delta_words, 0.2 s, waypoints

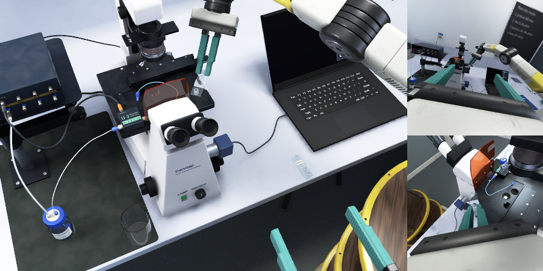R 0 751 743, -22 74 -63, -96 -3 29, 11. L 165 577 247, -28 9 96, 96 -4 28, 110. Camera 1791, 0 81 58, 100 0 0

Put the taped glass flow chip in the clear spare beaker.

R right 30 up 50 near 10 tipaway 20 ccw 16 tipleft 5 close 3 L left 10 up 10 near 50 tipaway 0
